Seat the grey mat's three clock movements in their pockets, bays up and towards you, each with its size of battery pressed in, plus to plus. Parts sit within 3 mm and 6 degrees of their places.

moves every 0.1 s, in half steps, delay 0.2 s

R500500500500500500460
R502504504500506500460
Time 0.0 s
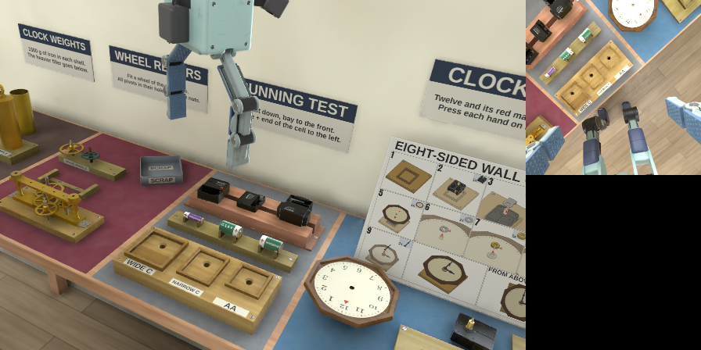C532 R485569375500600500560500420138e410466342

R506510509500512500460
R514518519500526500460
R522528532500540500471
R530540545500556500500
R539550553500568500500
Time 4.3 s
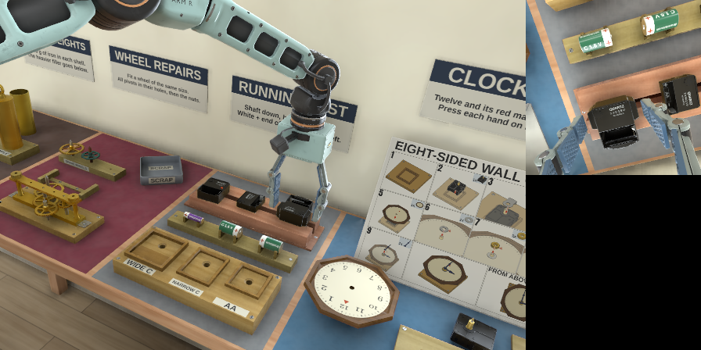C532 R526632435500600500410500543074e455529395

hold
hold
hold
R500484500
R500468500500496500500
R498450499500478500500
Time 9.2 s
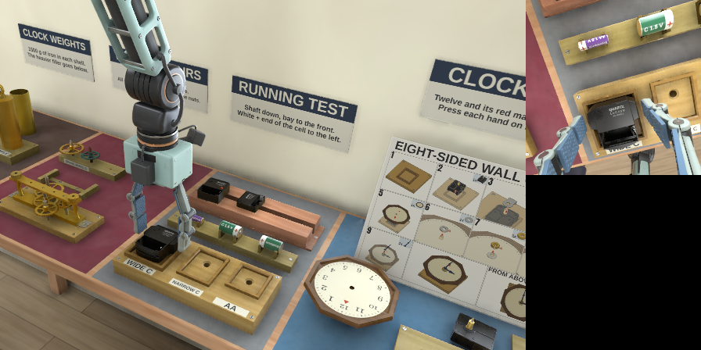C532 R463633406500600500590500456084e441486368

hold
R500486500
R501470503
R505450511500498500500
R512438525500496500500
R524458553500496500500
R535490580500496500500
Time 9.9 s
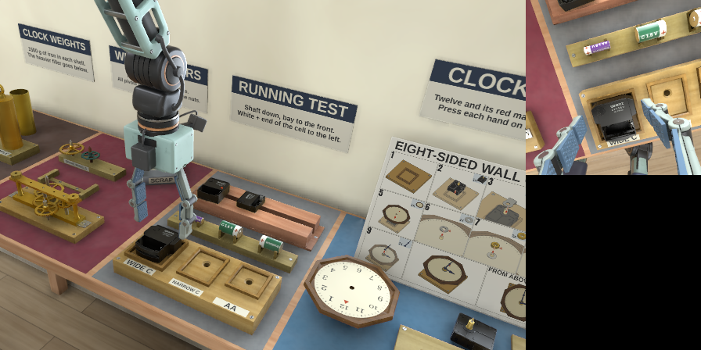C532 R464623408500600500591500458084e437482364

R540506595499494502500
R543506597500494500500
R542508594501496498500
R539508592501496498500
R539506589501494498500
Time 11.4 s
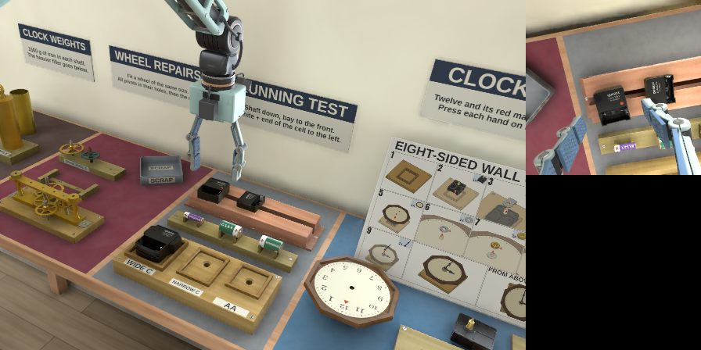C532 R483623451500600500594500465083e448506387

R499532504
R499540504502502501500
R499538502
R500526500
R500512500
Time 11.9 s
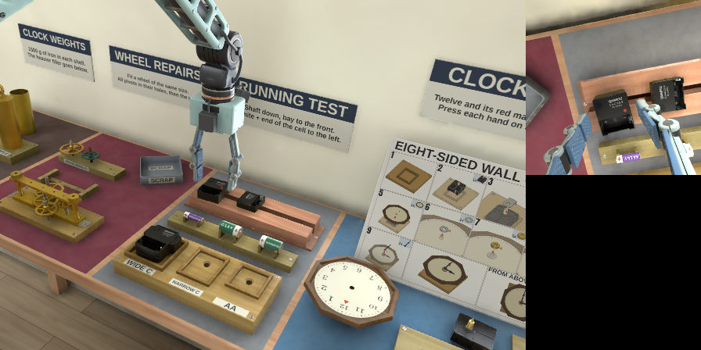C532 R483632452499600500593501464069e449511389

hold
hold
hold
R500500500500500500477
hold
hold
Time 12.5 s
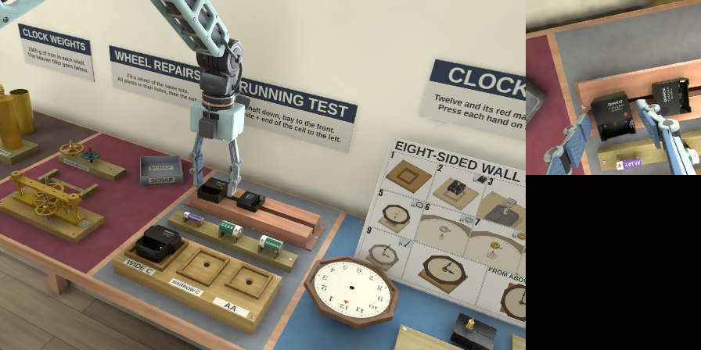C532 R483633452499600500593501464068e450512389

hold
hold
hold
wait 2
R500486500
R499468497
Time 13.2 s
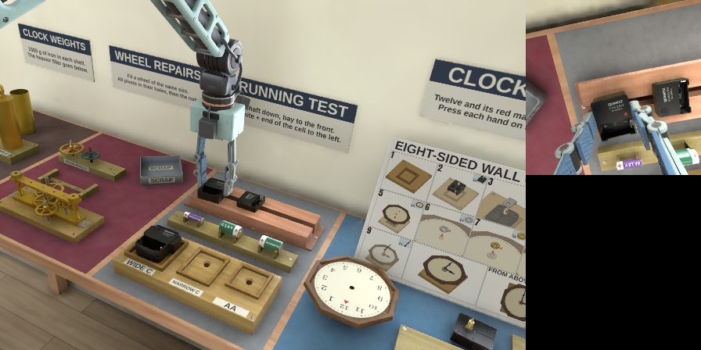C532 R483633452499600500593501464051e450512389

R499446487500502500500
R501434470
R501452438500502500500
R501482409500504500500
R500496396
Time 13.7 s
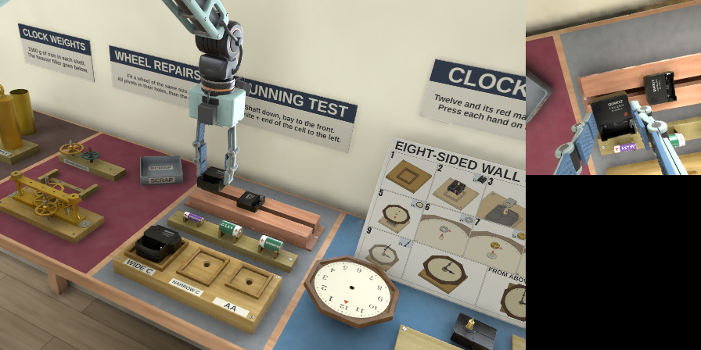C532 R483621447500600501593500463051e447501382

R501498395499504502500e500460440
R500500396e501464442
R501500395497502501500e497466444
R503500393497504501500
R501502395
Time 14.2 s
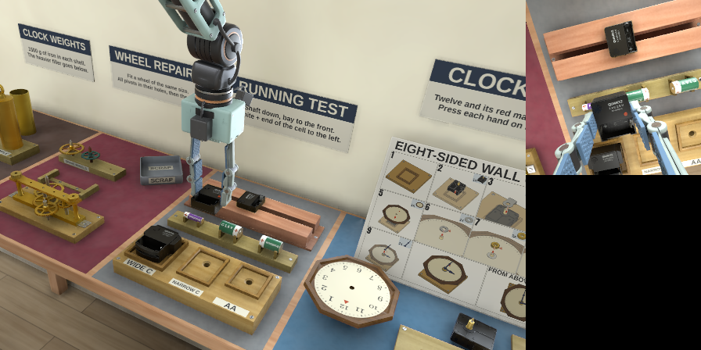C532 R483621419500600501592500460051e446489365

R501514406499504502500
R500528422
R500534457
R500532486498502499500
R499520497
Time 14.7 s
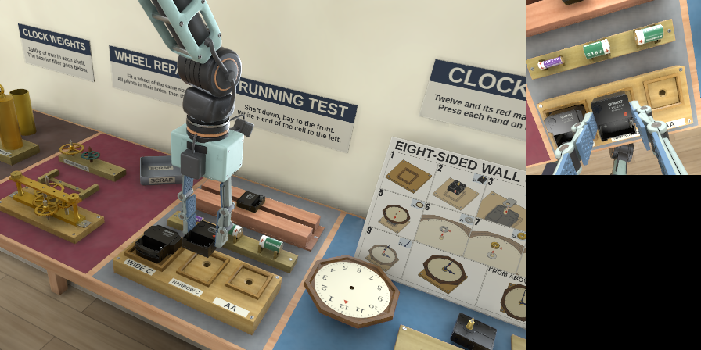C532 R484625395499600500590501457051e447486356

hold
hold
hold
R502508501
R502516501
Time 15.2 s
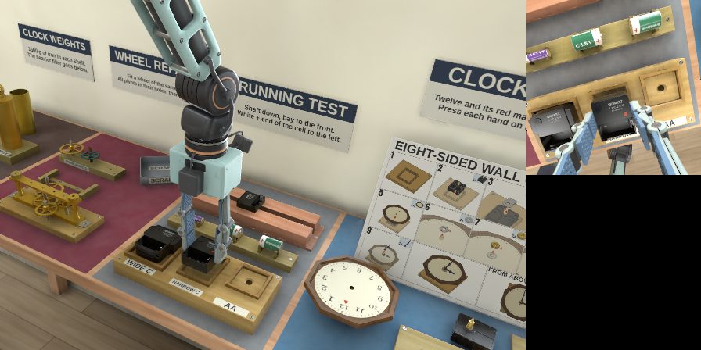C532 R484628394500600500590500457051e448487357

R500520500
R500518500
R500514500
R500510500
R500506500
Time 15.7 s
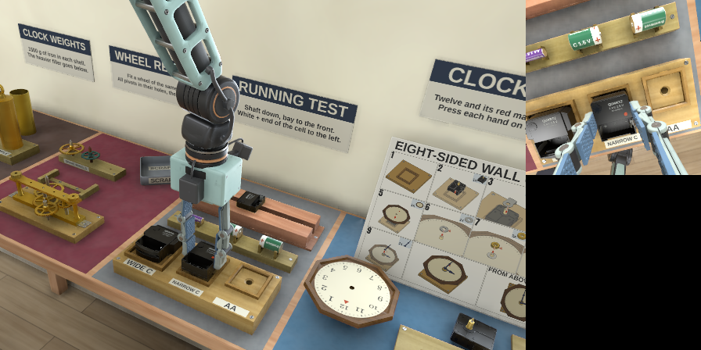C532 R484632394500600500590500457051e450489359

hold
hold
R500500500500500500516
hold
hold
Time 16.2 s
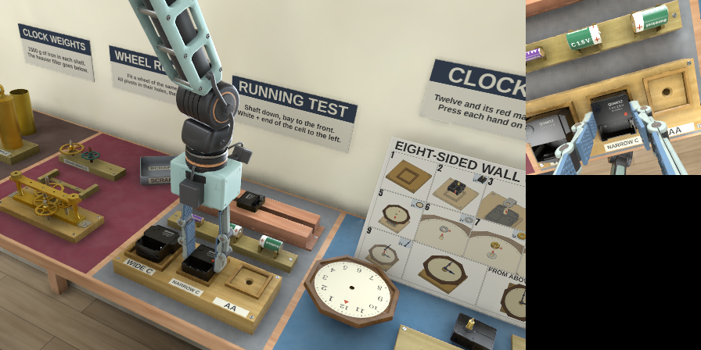C532 R484633394500600500590500457051e450490359

hold
hold
hold
R500486500
R500470500500496500500
R502454501500480500500
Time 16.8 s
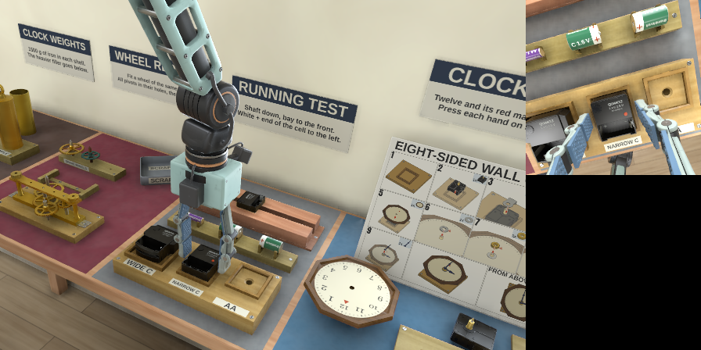C532 R484633394500600500590500457067e450489359

R503446509500460500500
R514456536500440500500
R525476566499428502500
R534494586499424502500
R535504594500426500500
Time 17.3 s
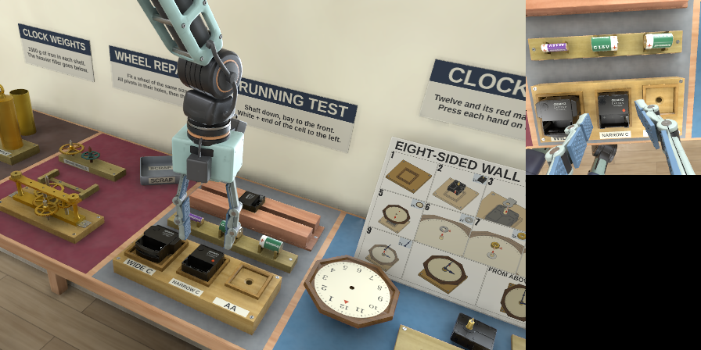C532 R487621402500600500600500498067e449487355

R536508597501426498500
R536508597501426498500
R535506594500428500500
R535506591500430500500
R530506581503438499500
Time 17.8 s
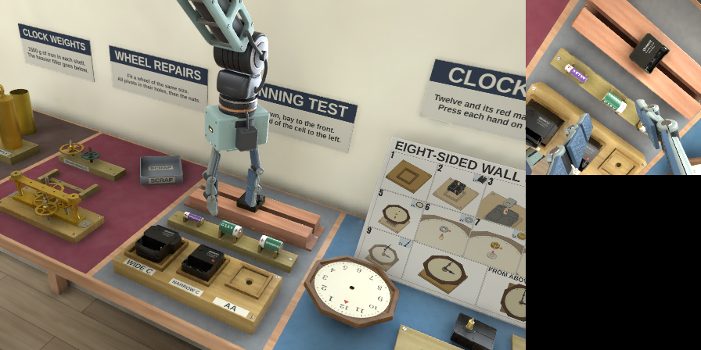C532 R495622425500600499581501559067e460504365

R524506565503450499500
R518504544501464498500
R511502530501478498500
R505500513
R502500504501498498500
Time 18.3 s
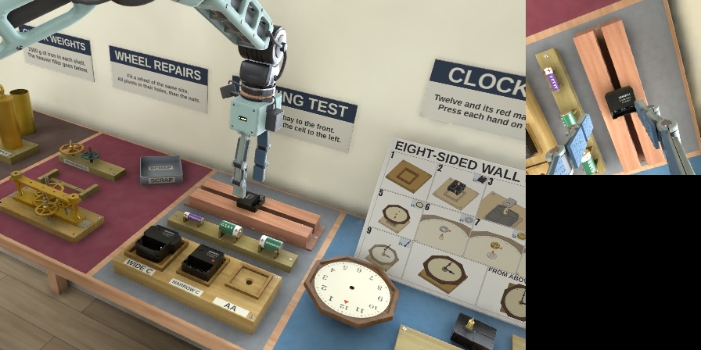C532 R502624443499600499545501589067e464517374

hold
hold
R500510500
R502520501
R501536503
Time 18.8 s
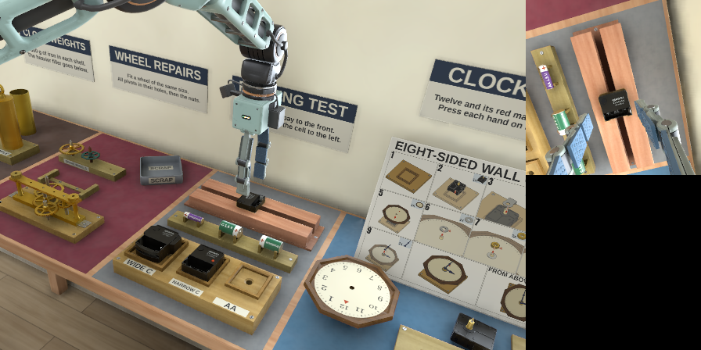C532 R502624444500600500543500590067e464517374

R501542506
R501538503
R500526500
R500514500
hold
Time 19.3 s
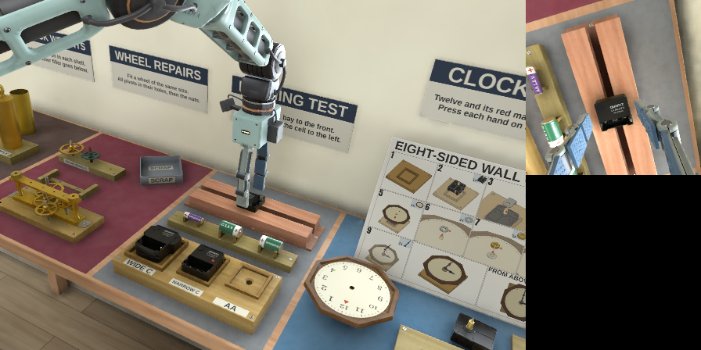C532 R503633445500600499543501590067e466523376

hold
hold
R500500500500500500478
hold
hold
hold
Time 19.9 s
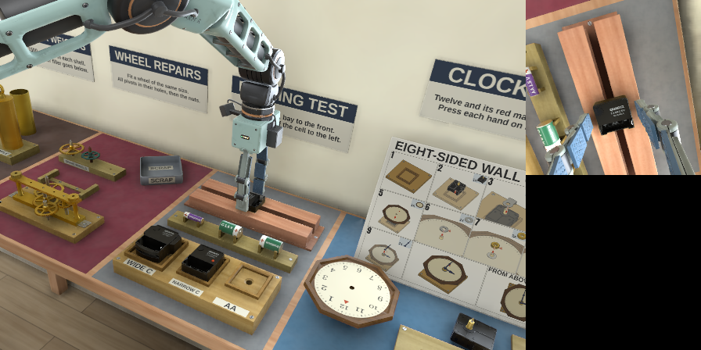C532 R503634445500600500543500590064e466523377

hold
hold
hold
hold
R500486500
R501470498500502500500
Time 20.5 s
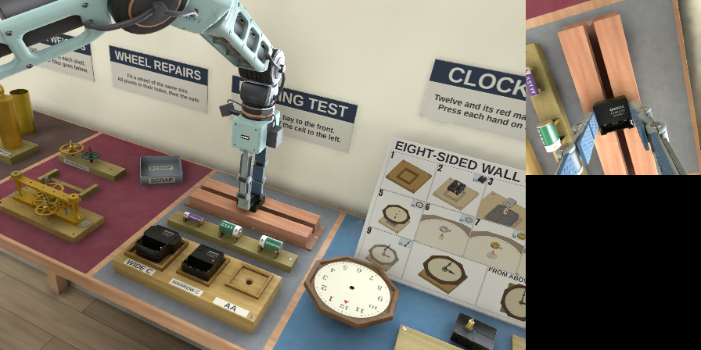C532 R503634445500600500543500590049e466523377

R501452496500514500500
R500446486500528500500
R500454457500548500500e491448463
R500470425500562500500
R501486406502564501500
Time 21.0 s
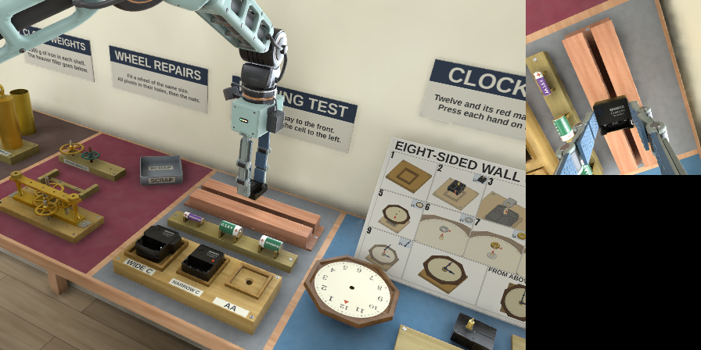C532 R503622438501600500566500575049e464514372

R500496403501562503500
R501500402499562502500
R501500402499560502500
R503500400499560502500
R503500400499562502500
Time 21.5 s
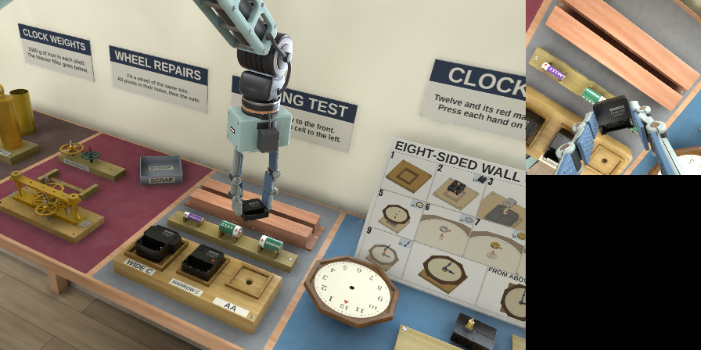C532 R503621414500600501595500531049e460499358

R500502403499562502500
R501506406498562499500
R501518428498556499500
R499532458499546502500
R500536478499534502500
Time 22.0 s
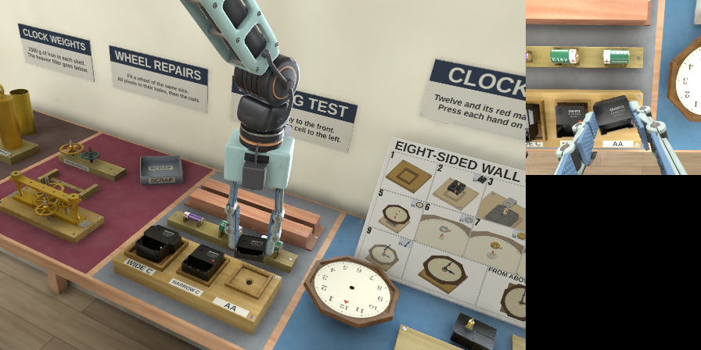C532 R504623389500600501596500474049e455491349

R502526494500520500500
R500512500
R499504502498502499500
R500500500
R500498500500500500500
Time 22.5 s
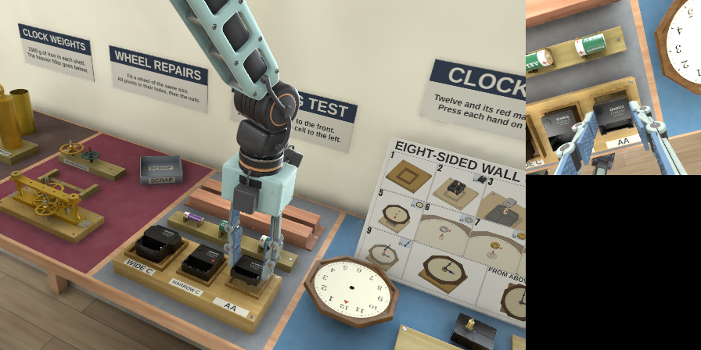C532 R504629387500600500590500457049e457494351

R500500500
R502508501
R502516501
R502520501
R500518500
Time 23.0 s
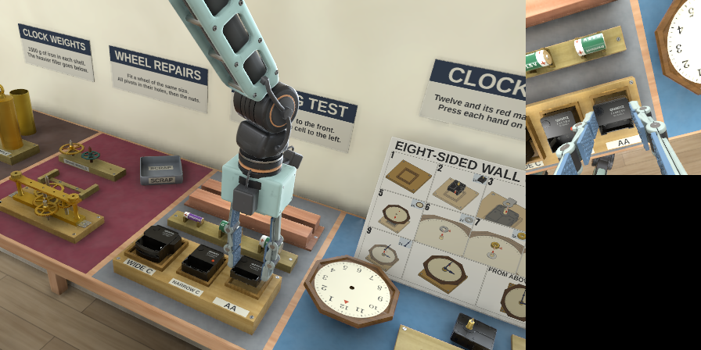C532 R504631387500600500590500457049e458495352

R500514500
R500510500
R500506500
hold
hold
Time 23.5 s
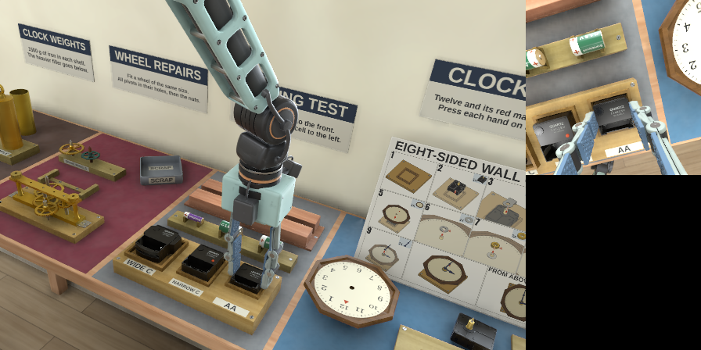C532 R504634387500600500590500457049e460497352

R500500500500500500516
hold
hold
hold
hold
hold
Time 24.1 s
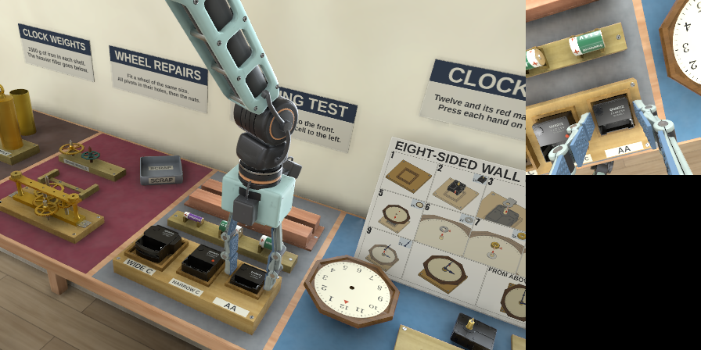C532 R504634387500600500590500457065e460497352

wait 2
R500484500
R500468500500496500500
R499452502500472500500
R498448506500446500500
R493456524500430500500
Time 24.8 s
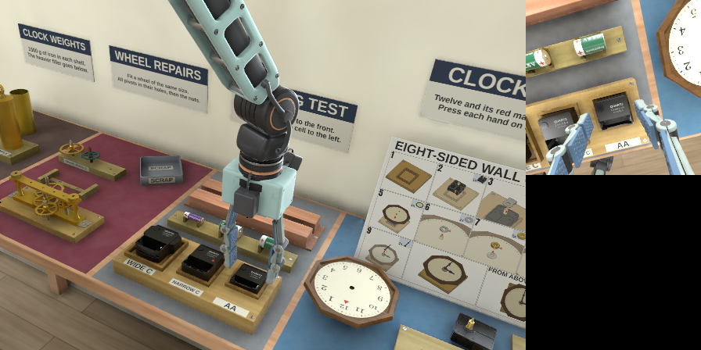C532 R504626387500600500595500470065e457493350

R486470546500418500500
R481490564499414502500
R477504576499412502500
R476510585500412500500
R474510584500414500500e523532520
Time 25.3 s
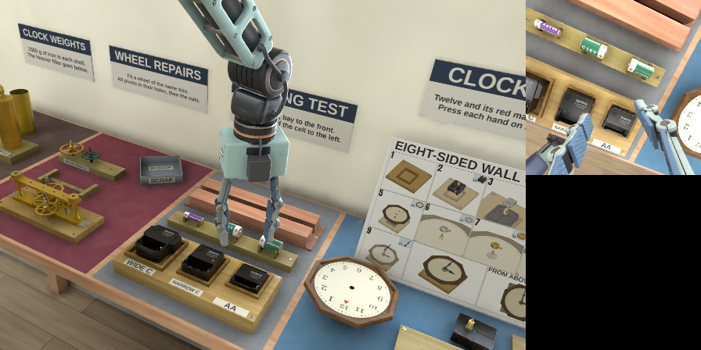C532 R500622400500600499592500539065e457494350

R478508572500424500500e521532519
R483506561502436501500
R486504546502454501500
R492504526501472498500
R497502512501486498500
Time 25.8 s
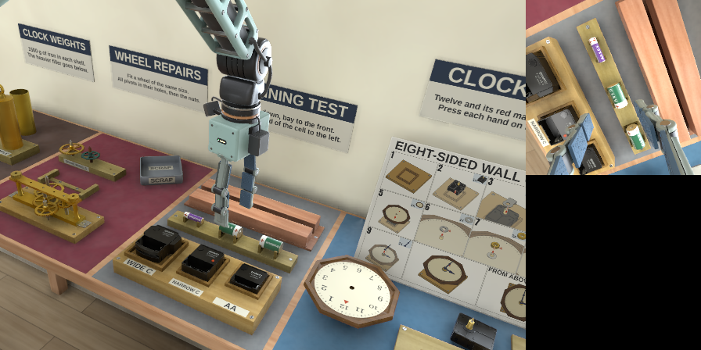C532 R494624419500600499547501588065e462501356

R499500504
hold
R500500500
R500502500500500500473
R500512500
R500526500
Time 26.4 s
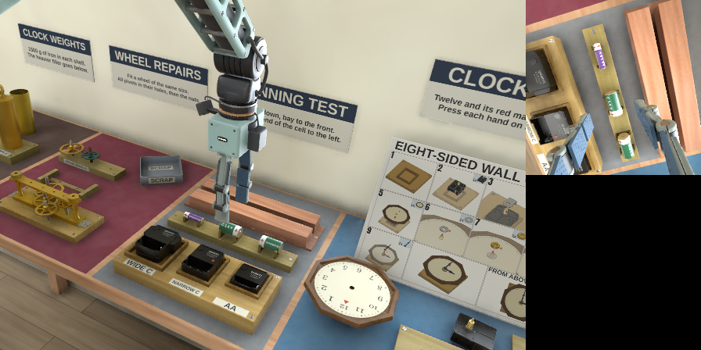C532 R494624420500600500544500590065e462502356

R500540500
R500548500
R499542502
R500530500
R500516500
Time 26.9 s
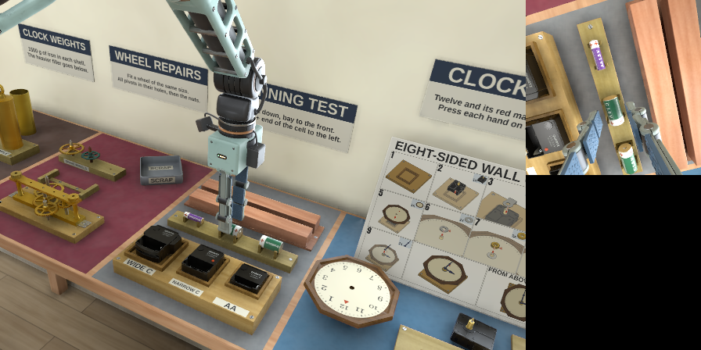C532 R494635420500600499544500590038e465507359

hold
hold
hold
R500498500502500501480
hold
R500500500
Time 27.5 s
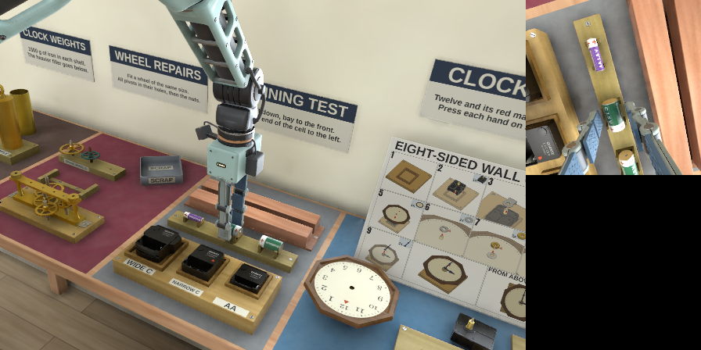C532 R494636420500600500544500590036e466508360

hold
hold
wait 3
R500488500
R500472500500504500500
R500462500500528500500
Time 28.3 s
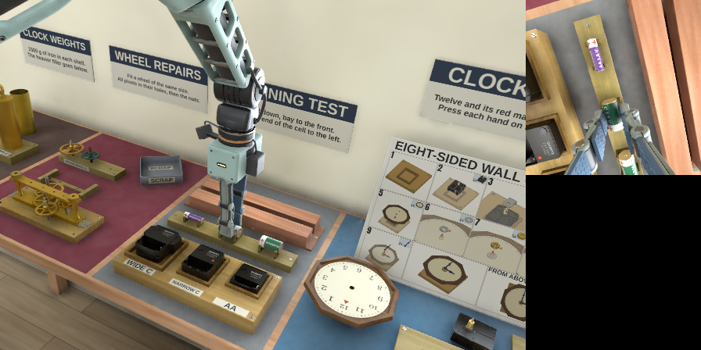C532 R494635420500600500544500590022e466508359

R500460500500554500500
R497458498500572500500
R492458494499580502500
R484466492499582502500
R477476487500582500500
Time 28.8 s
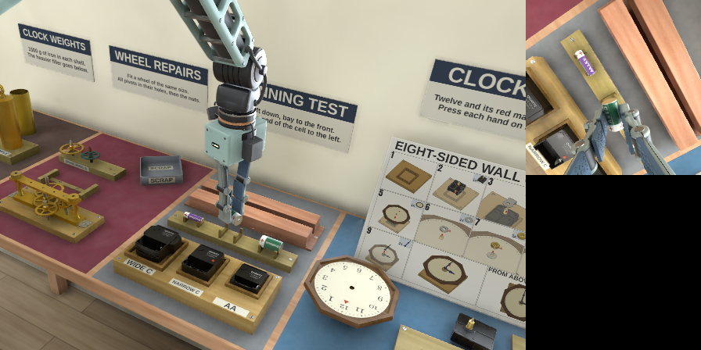C532 R493624420500600501582500557022e459499360

R467486480498584499500
R462492474499582502500
R459498475499582502500
R455500474500582500500
R455500474500582500500
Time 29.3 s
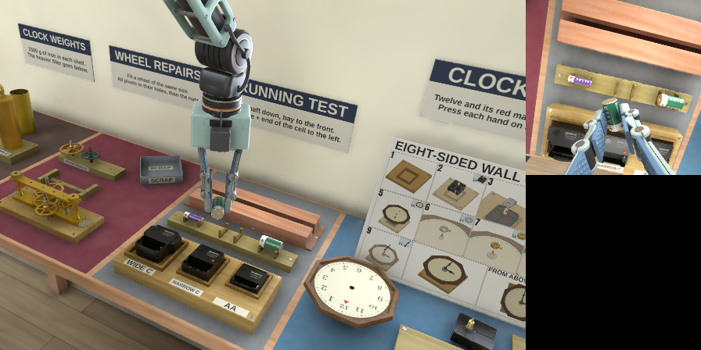C532 R485620415500600500599500489022e448489363

R456498472500584500500
R456500472499584502500
R453500473499584502500
R455498474500582500500
R456500475500582500500
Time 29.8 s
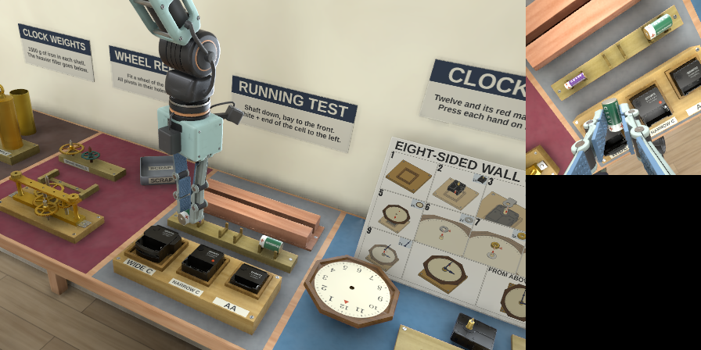C532 R472620407500600500556500417022e436482365

R455500474499584502500
R459502475499582502500
R469512481500576500500e480494508
R479520488500568500500e493502514
R490520493499550502500
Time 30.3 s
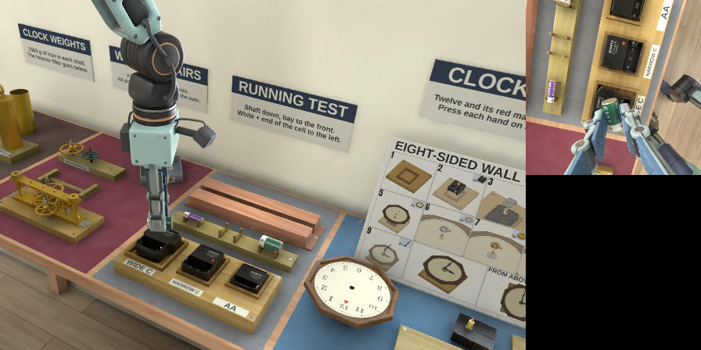C532 R461621400500600500483500402022e427478367

R497514498500532500500
R500508500500516500500
hold
hold
hold
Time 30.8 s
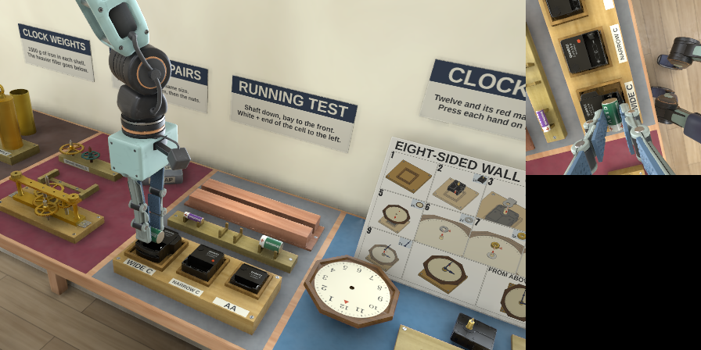C532 R459625400500600500456500410022e427479370

R500508500
R500518500
R500520500
R500514500
R500508500
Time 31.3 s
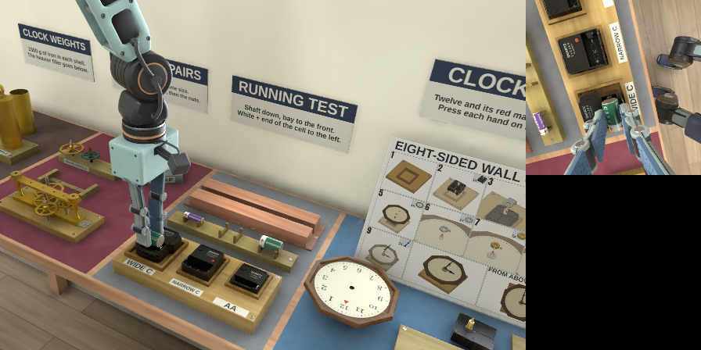C532 R459628400500600500457500410022e428481372

R500504500
hold
hold
R500500500
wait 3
R500500500500500500510
R500500500500500500508
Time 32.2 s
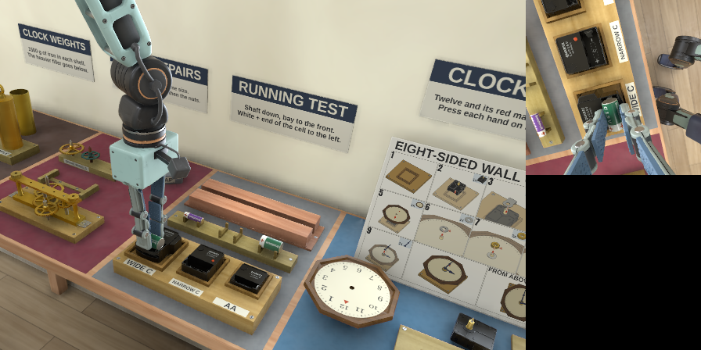C532 R459629400500600500457500410022e429481372

hold
hold
R500498500
R500490500
R500482500
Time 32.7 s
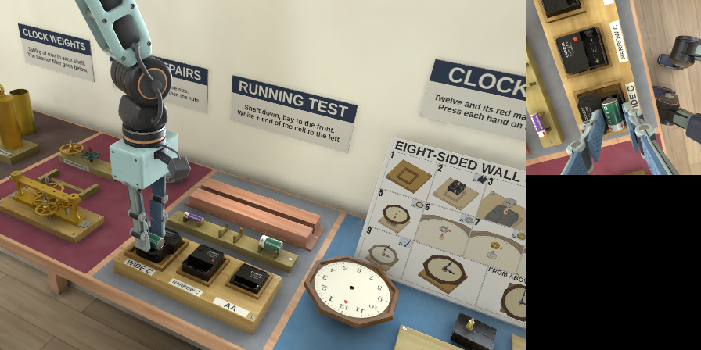C532 R459628400500600500457500410030e429481372

R500480500
R500482500
hold
hold
hold
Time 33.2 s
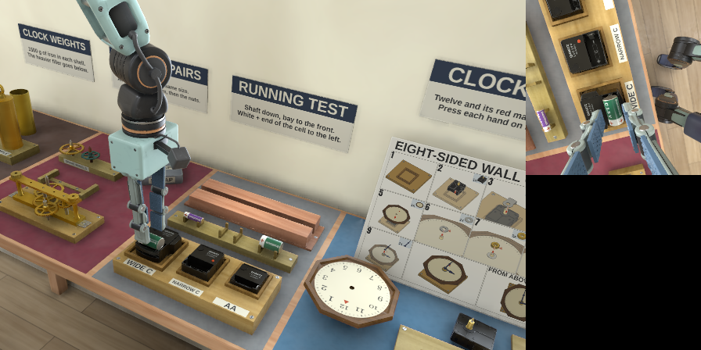C532 R459624400500600500457500410030e426479370

R500500500500500500470
hold
hold
hold
hold
hold
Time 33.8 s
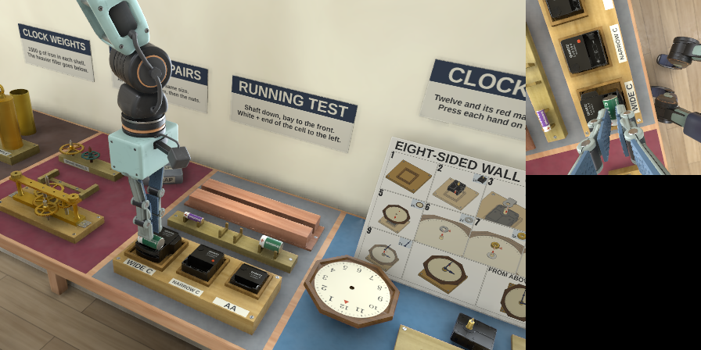C532 R459624400500600500457500410000e426479370

R500504500
R500512500
R500520500
R500524500
R501528498
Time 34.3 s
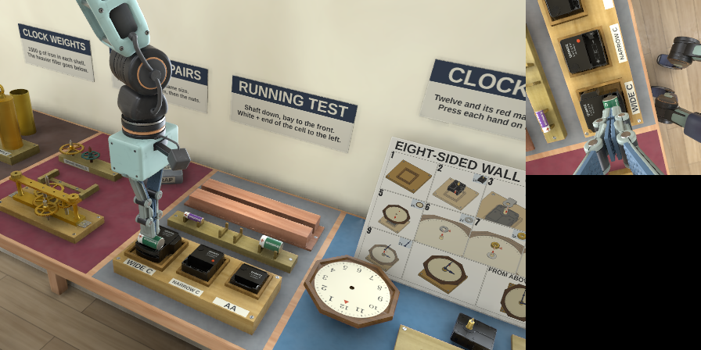C532 R459626400500600500457500410000e428480371

R501530498
R501532498
hold
R499512497
R499504497
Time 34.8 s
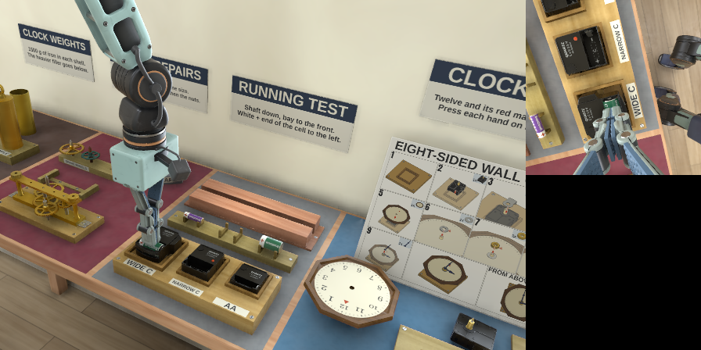C532 R460630400500600500457500410000e430482373

R499498497
hold
R500498500
hold
hold
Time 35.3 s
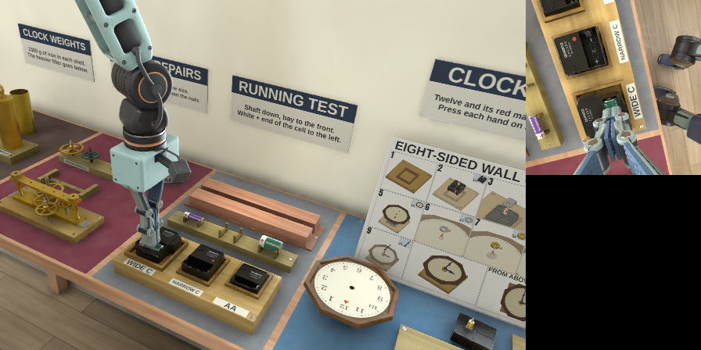C532 R459630400500600500457500410000e430482373

R500484500500500500527
R502470504
R512460525
R525462548
R539480575
R545502586
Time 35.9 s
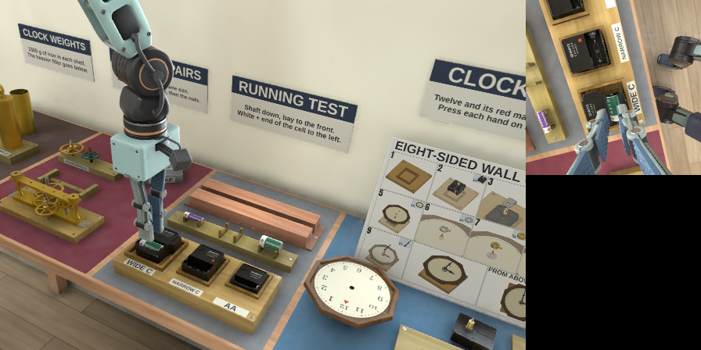C532 R461623403500600500457500410027e426479371

R546512592
R541512581501500498500
R532508560
R520504538
R509502518
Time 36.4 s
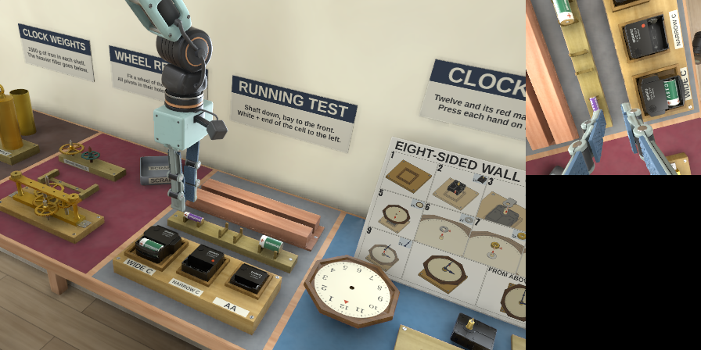C532 R472623426500600500457499410027e432490383

hold
hold
hold
R500512500
R499526502
